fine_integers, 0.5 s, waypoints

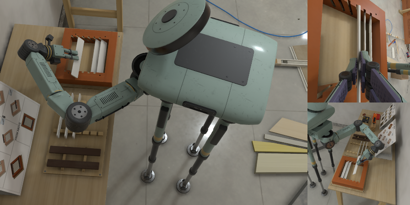R 595 -34 101, -46 -56 -69, -73 -20 65, 5. Base. Camera 46 741 1451, 8 -44 -89, -95 -31 7
59474,-3390,10064,19635,-12637,-1167,489,0,0,0

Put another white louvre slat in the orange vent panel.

60309,-7928,8450,19295,-12039,-1674,2,1,0,0
